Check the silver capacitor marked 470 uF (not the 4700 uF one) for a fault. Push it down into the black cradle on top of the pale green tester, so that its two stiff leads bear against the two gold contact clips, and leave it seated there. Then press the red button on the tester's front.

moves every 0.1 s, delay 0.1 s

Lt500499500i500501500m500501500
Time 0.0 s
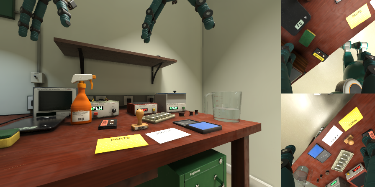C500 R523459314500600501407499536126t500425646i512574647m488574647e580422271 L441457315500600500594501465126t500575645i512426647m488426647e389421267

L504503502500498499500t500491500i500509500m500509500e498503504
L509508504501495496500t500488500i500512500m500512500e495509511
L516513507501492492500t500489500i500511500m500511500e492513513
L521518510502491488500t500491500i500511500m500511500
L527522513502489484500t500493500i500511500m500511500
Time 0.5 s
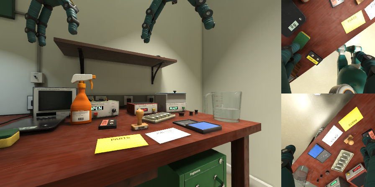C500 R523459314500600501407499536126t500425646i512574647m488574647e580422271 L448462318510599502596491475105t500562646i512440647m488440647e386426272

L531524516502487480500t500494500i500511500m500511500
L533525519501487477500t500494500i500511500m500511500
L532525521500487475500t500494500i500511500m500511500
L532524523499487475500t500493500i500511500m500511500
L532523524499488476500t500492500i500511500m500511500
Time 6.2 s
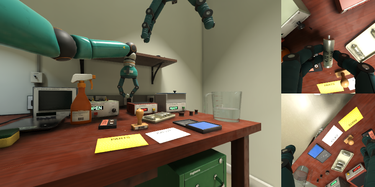C500 R522459314500600501407499536126t500425646i512574647m488574647e580422272 L479499387497600503599503488014t500516645i512485646m488485646e431461331

L446498511499528499500
L447500513499529500500
L448501515500529500500
L454501516500525500500
L462501517500522500500
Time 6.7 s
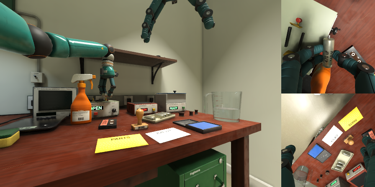C500 R523459314500600501407499536126t500425646i512574647m488574647e580422272 L451499394500600504580502440014t500516645i512485646m488485646e418461327

L474501516500519500500
L483501514500517501500
L492501508500511501500
L498500502
hold
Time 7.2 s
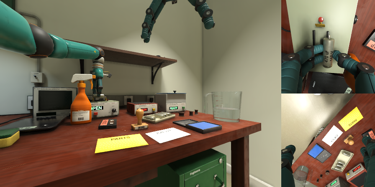C500 R523459314500600501407499536126t500425646i512574647m488574647e580422271 L440500400501600503561502421014t500516645i512485646m488485646e421460328

hold
hold
hold
L500500506502500499500
L500501512503500498500
L499504514503500497500
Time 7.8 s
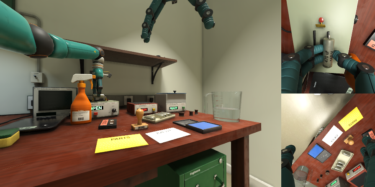C500 R522459314500600501407499536126t500425646i512574647m488574647e580422272 L440500402502600505561503421014t500516645i512485646m488485646e423460329

L499506512503501498500
L500507507
L500508502
L500508500
L500506500
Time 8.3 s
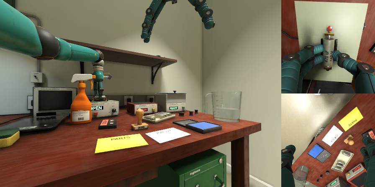C500 R523459314500600501407499536126t500425646i512574647m488574647e580422272 L440503406504600508560504420014t500516645i512485646m488485646e424462330

L500503500
hold
hold
L500501501t500489496i500509497m500509497
L500500501t500500501i500501500m500501500
Lt500501500i500499500m500499500
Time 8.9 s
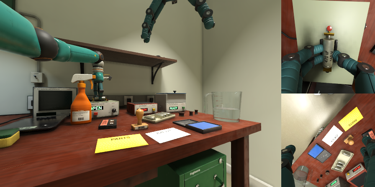C500 R523459314500600501407499536126t500425646i512574647m488574647e580422272 L440504406504600508560504420015t500516645i512484646m488484647e424462330

L501499500t500503500i500497500m500498500
L503493500499499505500
L503487500499498510500
L503489500500499508500m500499500
Lt500501500
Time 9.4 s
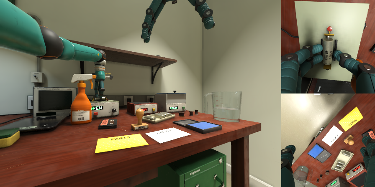C500 R523459314500600501407499536126t500425646i512574647m488574647e580422272 L441501406496600507561508421021t500519645i512481647m488482647e429459331

Lm500499500
hold
L500500500499500500500t500496500i500504500m500505500
Li500505500
L499500499499500499500t500496500i500505500m500506500
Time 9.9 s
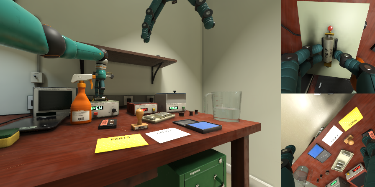C500 R522459314500600501407499536126t500425646i512574647m488574647e580422272 L441500406495600506561508421019t500518645i512482647m488483647e430459331

L499503499499500499500t500496500i500505500m500505500
L499507500t500498499i500502499m500503499
L500509500t500490496i500508497m500508497
L500509500t500498499i500502499m500503499
L500506500t500497499i500503499m500503499
